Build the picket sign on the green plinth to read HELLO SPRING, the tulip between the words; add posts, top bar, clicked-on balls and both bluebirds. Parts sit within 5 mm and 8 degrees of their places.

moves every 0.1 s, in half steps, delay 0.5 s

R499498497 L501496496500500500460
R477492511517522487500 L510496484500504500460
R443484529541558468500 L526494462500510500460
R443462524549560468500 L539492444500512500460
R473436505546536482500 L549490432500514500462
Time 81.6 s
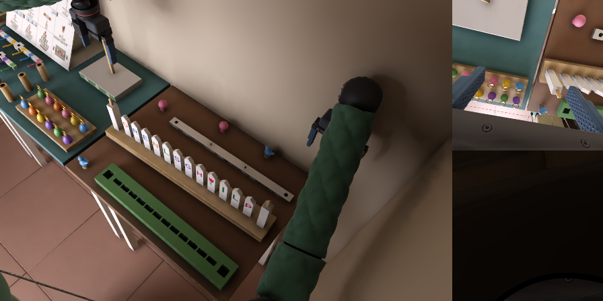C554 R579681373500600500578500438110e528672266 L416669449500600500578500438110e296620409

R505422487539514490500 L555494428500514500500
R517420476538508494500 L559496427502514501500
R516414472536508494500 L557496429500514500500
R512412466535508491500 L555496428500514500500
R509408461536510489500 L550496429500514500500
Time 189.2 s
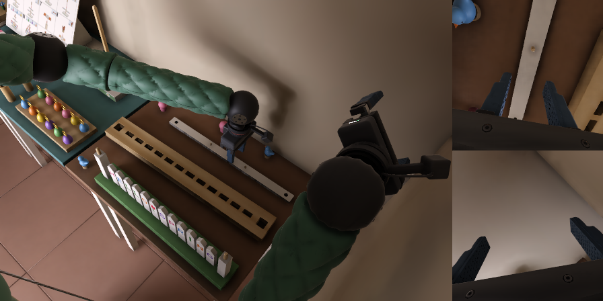C554 R575606335560532574547561436110e498693241 L520720395500600500440500420044e396641407

L498498499500500500460
L498498499500500500460
L498496499500500500460
L496496499500500500490
L498496499500500500490
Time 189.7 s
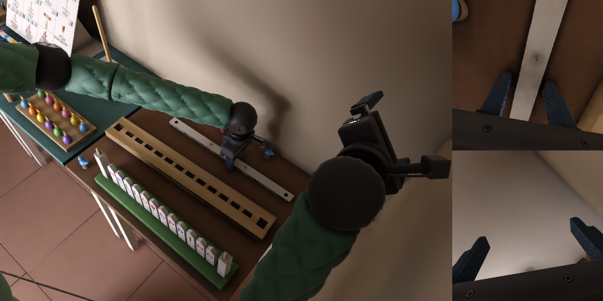C554 R575605335560532574547561436110e498693241 L520729396500600500440500420044e396644405

L498496499500500500490
hold
hold
hold
hold
L483468481e494490511
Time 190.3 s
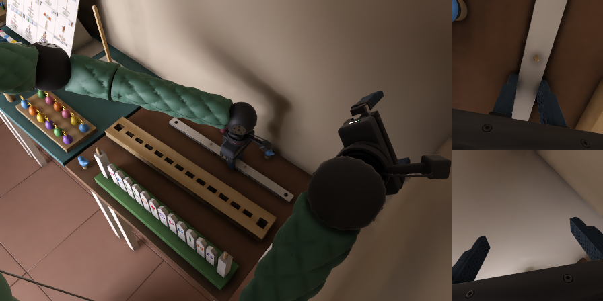C554 R575605335560532574547561436110e498693241 L520729396500600500440500420027e397644405

L468438463
L456422449500502500500
L447422439
L443426433
L442430431
L440432428
L441434426500502500500e475490512
L439438426
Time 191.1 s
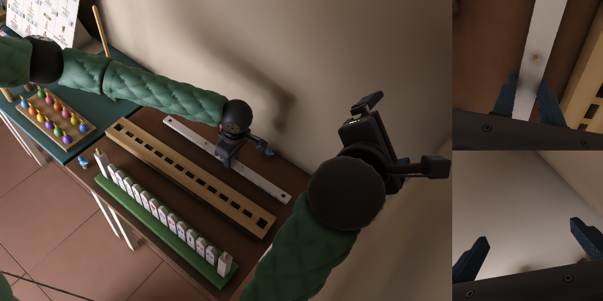C554 R575605335560532574547561436110e498693242 L513717387500600500440500420027e389641410

L438440423
L436446423499502502500
L434450422
L433458419
L435464420
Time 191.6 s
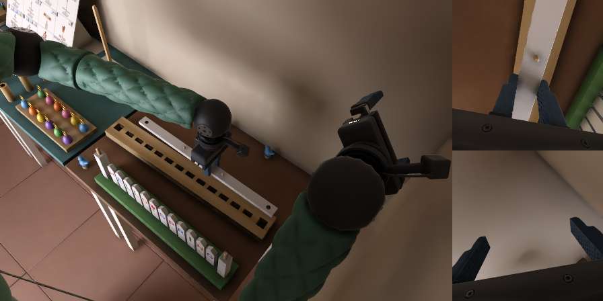C554 R575605335560532574547561436110e498693242 L498699368501600501439501421027e379639413

L443480432
L455492446
L474498470
hold
hold
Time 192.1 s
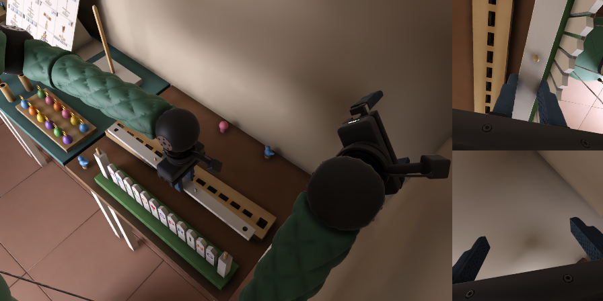C554 R575605335560532574547561436110e498693242 L483687350501600501438501421027e375640413

hold
L496506499498502499500
L496516499
L496530499
L498536499e497506497
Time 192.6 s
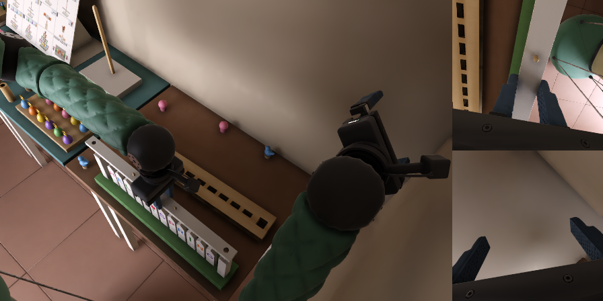C554 R575605335560532574547561436110e498693242 L474685338500600500438500421027e373644411

L500532500
L500522500
L498512499
L496502499
hold
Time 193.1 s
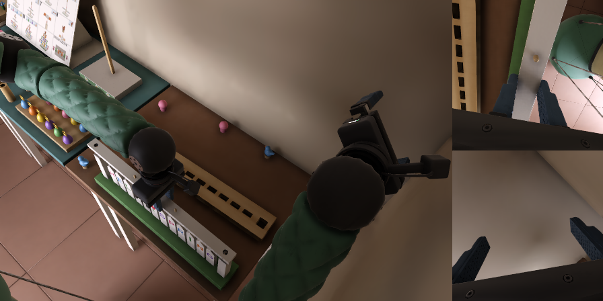C554 R575605335560532574547561436110e498693242 L474690338500600499438500422027e371645410

hold
L498500499500500500517
hold
hold
hold
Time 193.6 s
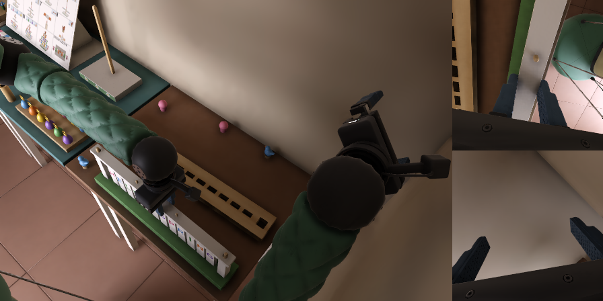C554 R575605335560532574547561436110e498693242 L474695338500600500438500422027e371646410

hold
hold
L499468497
L501444504500500500504
L514462539
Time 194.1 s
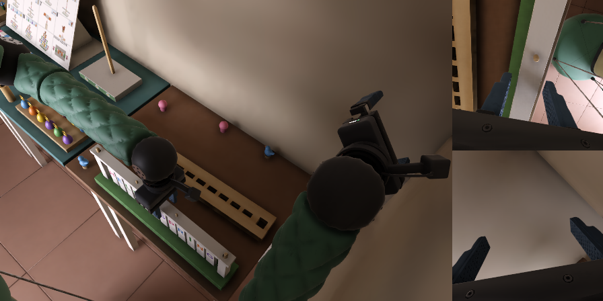C554 R575606335560532574547561436110e498693242 L474695338500600500438500422044e371646410

L528496578500496500500
L535516595499478497500
L535522595498462495500
L535524595498452495500
L537524595498448495500
L536524591500448494500e491506495
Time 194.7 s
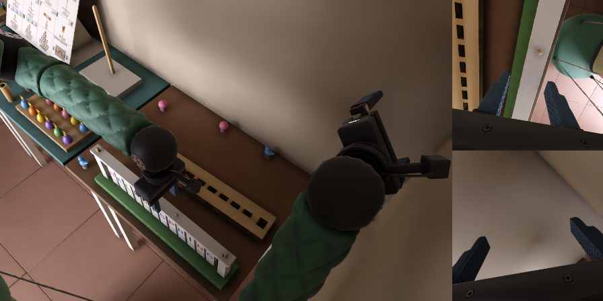C554 R575605335560532574547561436110e498693242 L476688344500600500438500422048e371642413

L537524595500446494500
L537524594500446494500
L537526594501448492500
L537526595503448492500
L537526594502448494500
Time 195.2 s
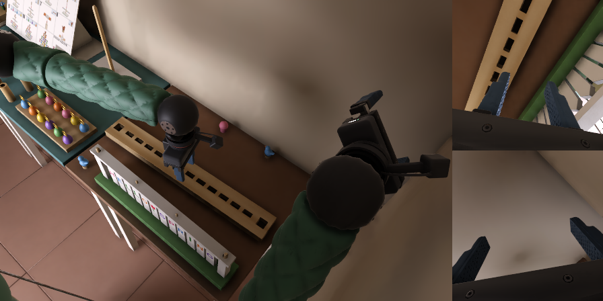C554 R575605335560532574547561436110e498693242 L486695370504600498472499404048e365643413

L536526591502448494500
L535526593505448493500e533510490
L535526595505446493500e539508490
L536526591504446495500e547510487
L528524578506446496500
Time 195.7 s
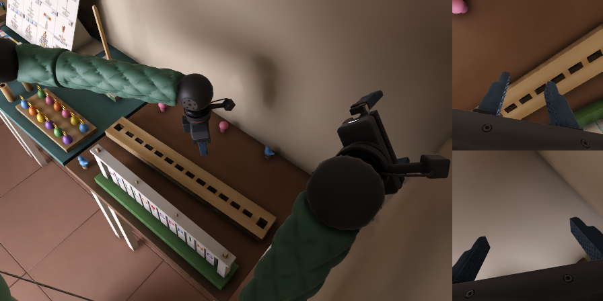C554 R575605335560532574547561436110e498693241 L497703397510600501522499402048e367647410

L521518556506452496500
L511508529505470498500
L504498506503490499500
hold
hold
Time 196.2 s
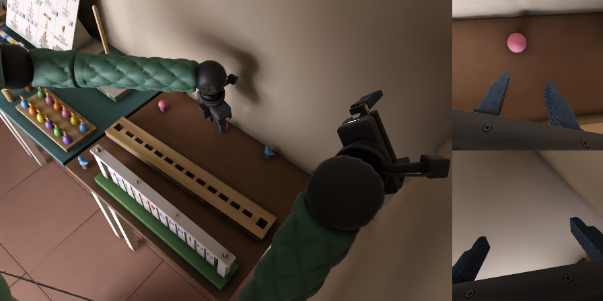C554 R575605335560532574547561436110e498693242 L507711422511599509566499425048e375649407

hold
L498498499
L501514503
L504544506503500499500
L506560506
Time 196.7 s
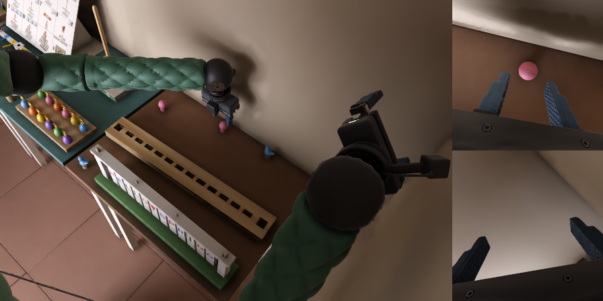C554 R575605335560532574547561436110e498693242 L509713428511599513579500438048e377651406

L506558506
L505540504
hold
hold
L496496499500500500460
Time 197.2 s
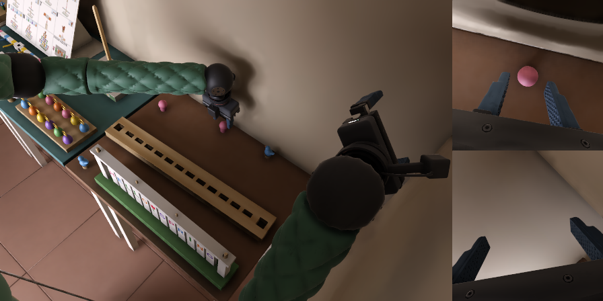C554 R575605335560532574547561436110e498693242 L510719429511598514579500438048e378652404

L496498499500500500460
L498498499500500500460
L500496500500500500470
hold
L498496499
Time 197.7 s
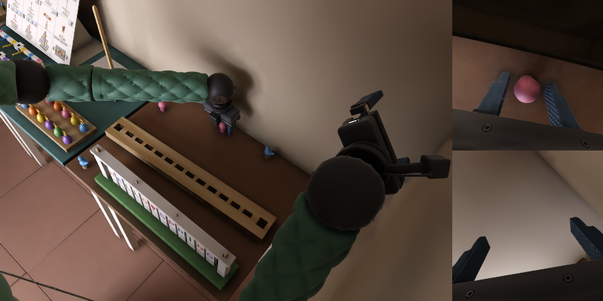C554 R575605335560532574547561436110e498693242 L511726430511598514579500438048e380655401

hold
hold
hold
hold
L499476472500514500500e502490507
L500456441500530500500
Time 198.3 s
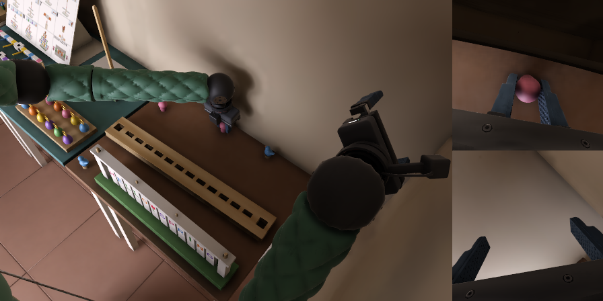C554 R575606335560532574547561436110e498693242 L511727430511598514579500438029e381655401

L501446420500534500500
L499452406498534499500
L500454403498534499500
L501456401499536502500
L501458399499536502500e513492505
L501458399498534499500e513492505
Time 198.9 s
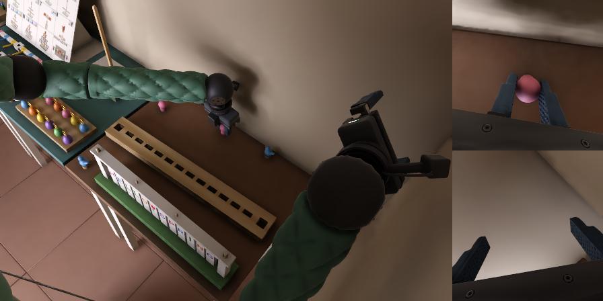C554 R575605335560532574547561436110e498693242 L511719419513598512567500426029e378653404

L500458398498534499500
L500458398500536500500
L500460398500536500500
L498460402500534500500
L499462400499534502500
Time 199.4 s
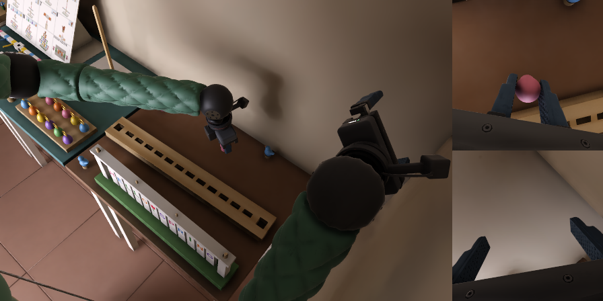C554 R575606335560532574547561436110e498693242 L511708393516598507540500408029e377652405

L500462398499534502500
L500464398500534500500e540492495
L500462398498536499500
L498462402498534499500
L497462399500534500500
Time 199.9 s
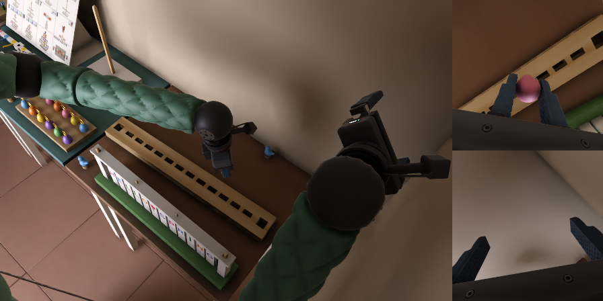C554 R575605335560532574547561436110e498693242 L512698365518598502508500400029e382651404

L498464397500534500500
L499464400500534500500
L498464397500536500500
L498466402500536500500
L497474416497536501500
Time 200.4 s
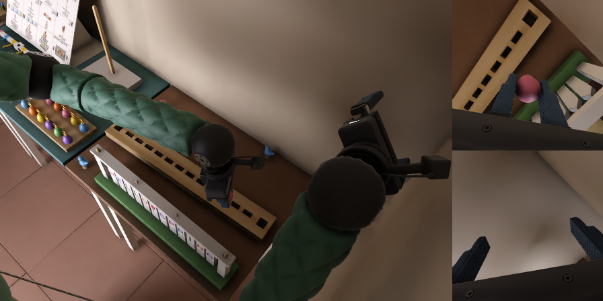C554 R575606335560532574547561436110e498693242 L512689338517598496475500403029e394650402

L496482439497532501500
L495490465500520500500
hold
hold
L497496501
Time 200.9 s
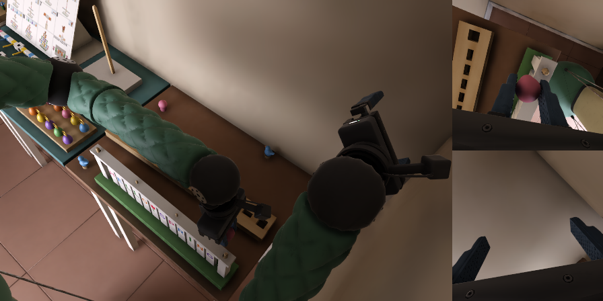C554 R575606335560532574547561436110e498693242 L512680312515598491445500417029e409648396

hold
hold
L497518501498500499500
L497538501
L496544501
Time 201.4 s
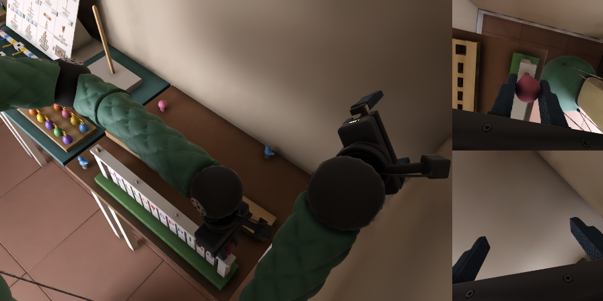C554 R575605335560532574547561436110e498693242 L512679308514598489438500422029e412647395

L498536499
L498532499
L498526499
L496518499
hold
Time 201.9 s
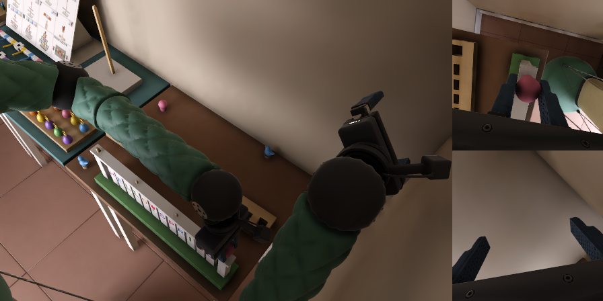C554 R575606335560532574547561436110e498693242 L512686308514598488438500422029e409650394

hold
hold
L497508501499500502519e501496503
L496498501
hold
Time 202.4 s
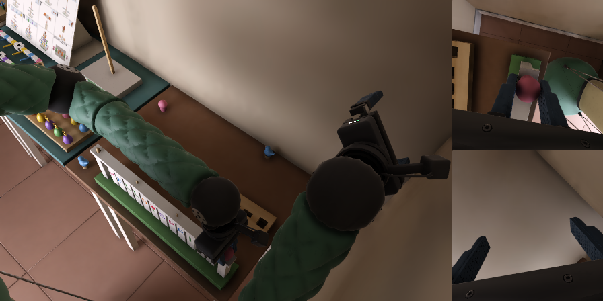C554 R575605335560532574547561436110e498693242 L512690308515598488438500422029e408651393

hold
hold
hold
hold
hold
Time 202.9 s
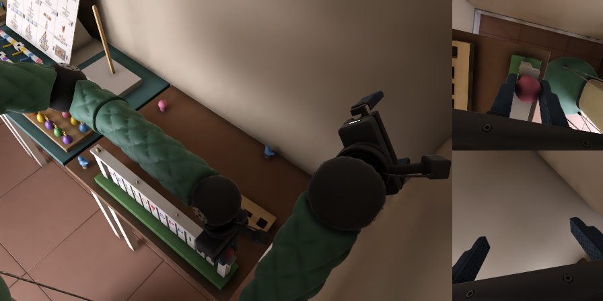C554 R575606335560532574547561436110e498693242 L512690308514598488438499422042e409651394

L498496499
hold
hold
L492468504
L487442512503500499500
L477440541502500501500
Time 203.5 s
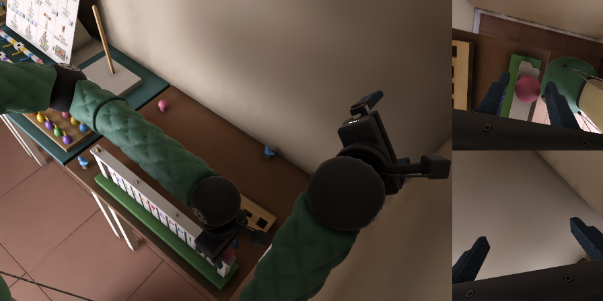C554 R575605335560532574547561436110e498693242 L512690308514598488438499422048e409651394

L465454575501500503500
L458474596501500503500
L458492597503500503500
L459504600
L460510596501500503500
L459518598503500503500
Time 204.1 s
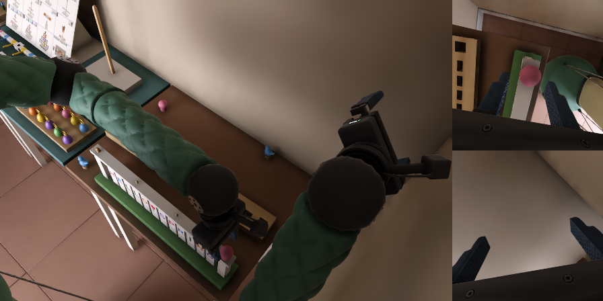C554 R575606335560532574547561436110e498693242 L509680314513598489438500422048e404645401

L461520594
L460524596503500503500
L460526596
L460528596503500503500
L461530594e440478519
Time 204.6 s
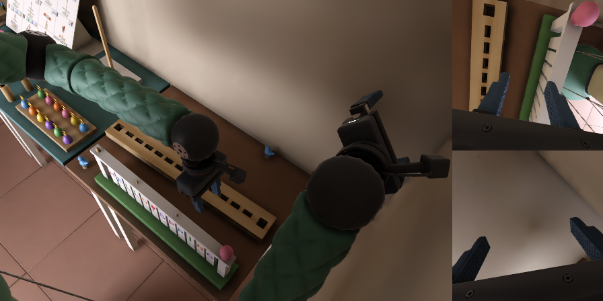C554 R575605335560532574547561436110e498693241 L498680341511599491438499422048e384639413

L461532592503500503500e445478517
L461532594e447482513
L464530591503500503500e452486509
L464532591e458486506
L462532591
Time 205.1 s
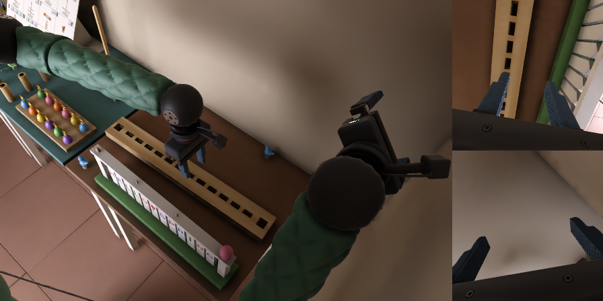C554 R575605335560532574547561436110e498693241 L489686365509599493438500422048e368635418

L461534594504500501500
L461532594505500504500
L464530591
L463530593503498503500
L463530595
